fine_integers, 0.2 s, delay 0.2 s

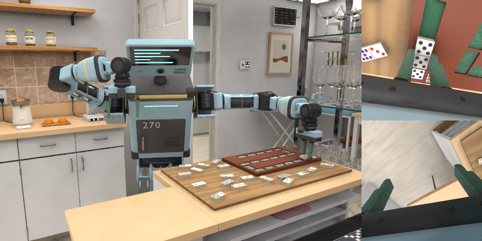R 396 -172 263, 0 0 -100, 0 100 0, 110. L 390 680 51, -1 -1 -100, -92 -39 1, 26. Base. Camera 1668 -57 470, -98 10 -18, 11 99 -1
39636,-17250,26276,0,31411,10,11000,39021,67972,5090,26050,-17356,-97,2580,0,0,0

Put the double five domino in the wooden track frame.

39626,-17250,26278,-1,31411,10,11000,38512,68648,4664,26054,-17355,-85,1457,-5,16,3
